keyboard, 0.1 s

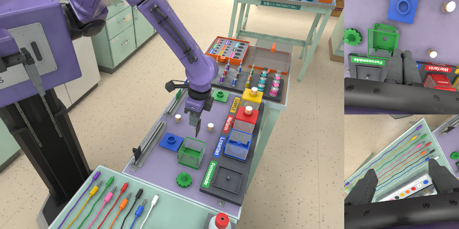R -316 294 368, 0 100 0, 76 0 65, 94. L 75 552 572, -3 100 9, 40 -7 91, 7. Base. Camera 704, 0 68 74, 100 0 0

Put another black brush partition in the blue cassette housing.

L> d23 r3 s6 i1 x7
